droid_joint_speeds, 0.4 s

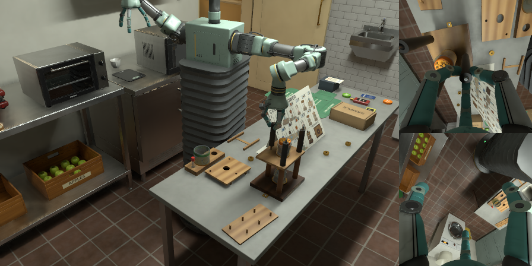R joints -29 134 68 100 -97 136 91, 364 -267 607, 0 0 -100, 0 100 0, 142, tips 0 -82 147, 71 41 147, -71 41 147. L joints 109 83 -108 101 -123 110 -98, 390 521 290, 0 0 -100, 18 -98 0, 18, tips 0 17 146, 15 -8 146, -15 -7 146. Torso joints 485. Base. Camera 1632 942 1001, -72 -47 -51, -54 84 -1

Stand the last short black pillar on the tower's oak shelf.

[0.00, 0.00, 0.00, 0.00, 0.00, 0.00, 0.00, 0.00, 0.000, 0.000, 0.000, 0.000, 0.000, 0.000, 0.000, 0.000, 0.000, 0.11, -0.01, -0.22, 0.00, 0.07, -0.16, 0.08, 0.98, 0.000, 0.000, 0.000, 0.000, 0.000, 0.000, 0.000, 0.000, 0.000, 0.000, 0.000, 0.000, 0.000]
